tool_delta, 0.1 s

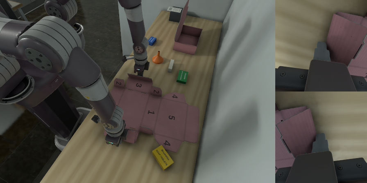R -82 675 235, 0 100 -1, -27 -1 -96, 0. L 20 674 616, 1 100 1, -26 1 -96, 0. Base. Camera 714, 0 80 60, 100 0 0

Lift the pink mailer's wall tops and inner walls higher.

R500487484501500500501 L500512484499500500501 B500500500
